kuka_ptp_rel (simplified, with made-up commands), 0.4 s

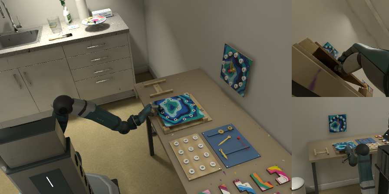R joints 93 19 120 -69 0, 47 -636 33, -5 -96 -29, -1 -29 96, 0, tips 14 35 124, 20 49 123, 4 50 123. Torso joints 243. Base. Camera -859 -344 872, 77 -18 -61, -29 -95 -9

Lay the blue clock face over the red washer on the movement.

PTP_REL {A1 -0.11, A2 -0.87, A3 -0.17, A4 3.86, A5 -0.02}
GRIP(0.0)
